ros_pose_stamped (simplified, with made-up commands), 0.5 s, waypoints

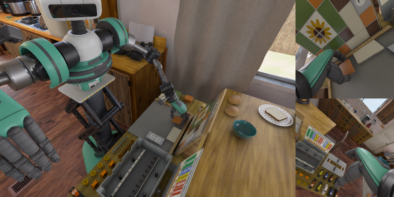R 408 -435 1291, 0 -1 -100, 100 0 0, 96, tips 15 -12 123, 21 106 124, 4 106 125, -13 107 122, -28 104 102. L 517 171 848, 0 1 -100, -100 -1 0, 47, tips 15 -16 124, 23 -78 125, 6 -78 125, -10 -42 56, -22 -41 51. Base. Camera 680 -458 1556, -39 64 -66, 85 53 2
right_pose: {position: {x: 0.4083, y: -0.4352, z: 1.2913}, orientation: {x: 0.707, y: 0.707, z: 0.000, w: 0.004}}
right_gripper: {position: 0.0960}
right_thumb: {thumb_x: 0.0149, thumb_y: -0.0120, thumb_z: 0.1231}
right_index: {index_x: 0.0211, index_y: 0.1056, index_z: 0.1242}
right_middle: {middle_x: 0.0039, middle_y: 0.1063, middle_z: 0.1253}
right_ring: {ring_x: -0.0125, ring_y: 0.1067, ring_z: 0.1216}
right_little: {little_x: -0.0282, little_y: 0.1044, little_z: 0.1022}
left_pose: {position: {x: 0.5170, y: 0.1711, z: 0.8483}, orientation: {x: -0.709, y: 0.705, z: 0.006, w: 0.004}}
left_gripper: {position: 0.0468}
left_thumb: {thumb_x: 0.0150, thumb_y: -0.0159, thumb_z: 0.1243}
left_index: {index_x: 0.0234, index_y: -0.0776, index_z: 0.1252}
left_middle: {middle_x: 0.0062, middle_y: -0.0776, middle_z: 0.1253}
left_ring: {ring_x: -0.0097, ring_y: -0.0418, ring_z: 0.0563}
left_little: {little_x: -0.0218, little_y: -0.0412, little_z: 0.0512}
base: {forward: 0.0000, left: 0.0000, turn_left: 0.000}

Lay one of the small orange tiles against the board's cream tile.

right_pose: {position: {x: 0.4082, y: -0.4352, z: 1.2910}, orientation: {x: 0.707, y: 0.707, z: 0.000, w: 0.003}}
left_pose: {position: {x: 0.5180, y: 0.1565, z: 0.8421}, orientation: {x: -0.709, y: 0.705, z: 0.006, w: 0.004}}
left_gripper: {position: 0.0318}
left_thumb: {thumb_x: 0.0157, thumb_y: -0.0286, thumb_z: 0.1225}
left_index: {index_x: 0.0227, index_y: -0.0701, index_z: 0.1244}
left_middle: {middle_x: 0.0061, middle_y: -0.0711, middle_z: 0.1240}
left_ring: {ring_x: -0.0100, ring_y: -0.0427, ring_z: 0.0559}
left_little: {little_x: -0.0213, little_y: -0.0408, little_z: 0.0514}
